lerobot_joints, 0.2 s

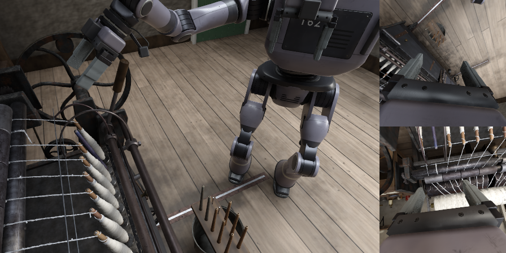R joints 76 45 -36 62 26 -82 35, 639 -561 1059, 59 -48 -65, 64 77 1, 94. L joints 118 -16 -84 49 -72 104 -112, 428 -100 1098, 8 0 -100, 0 100 0, 94. Torso joints 307. Camera 1015 -168 1345, -69 -22 -69, -32 95 2
{"right_j1.pos": 76.5, "right_j2.pos": 45.0, "right_j3.pos": -36.1, "right_j4.pos": 61.9, "right_j5.pos": 25.5, "right_j6.pos": -82.1, "right_j7.pos": 35.5, "right_grip.pos": 100, "left_j1.pos": 118.1, "left_j2.pos": -15.9, "left_j3.pos": -84.1, "left_j4.pos": 49.0, "left_j5.pos": -72.4, "left_j6.pos": 104.0, "left_j7.pos": -111.7, "left_grip.pos": 100, "t1.pos": 306.8}

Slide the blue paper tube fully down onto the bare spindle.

{"done": true}
